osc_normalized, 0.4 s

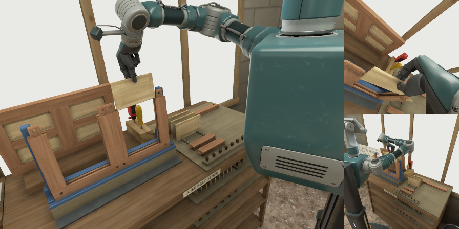R 532 -123 395, -4 -12 -99, 89 -45 2, 2, tips 11 37 125, 23 53 125, 8 55 126, -10 43 56, -22 41 51. Base. Camera 69 388 567, 47 -77 -43, -87 -49 -8

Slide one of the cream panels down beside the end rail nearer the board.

[-0.004, -0.003, -0.025, 0.000, 0.000, 0.000, 1.00, 0.008, 0.001, 0.006, 0.000, 0.000, 0.000, -0.003, -0.007, -0.004, 0.000, 0.000, 0.000, 0.000, 0.000, 0.000, 0.000, 0.000, 0.000]
